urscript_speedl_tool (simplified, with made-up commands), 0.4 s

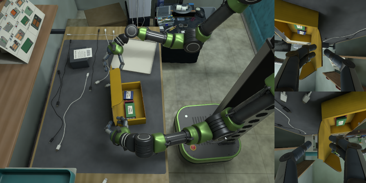R -148 928 686, -17 55 -82, 98 3 -18, 47, tips 0 -32 146, 12 31 147, -12 32 147. L -116 927 378, -31 56 77, -94 -3 -35, 20, tips 0 18 145, 12 -18 147, -12 -20 146. Base. Camera 1890, -1 86 51, 100 1 0

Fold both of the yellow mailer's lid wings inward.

right: speedl(in_tool([0.000, 0.000, 0.000, 0.00, 0.00, 0.00]), a=5)
right: rq_move(193)
right: set_thumb([0.000, 0.018, 0.000])
right: set_index([0.000, -0.014, 0.000])
right: set_middle([0.000, -0.014, 0.000])
left: speedl(in_tool([0.000, 0.000, 0.000, 0.00, 0.00, 0.00]), a=5)
left: rq_move(243)
left: set_thumb([0.000, -0.015, 0.000])
left: set_index([0.000, 0.014, 0.000])
left: set_middle([0.000, 0.011, 0.000])
set_base([0.000, 0.000, 0.000])
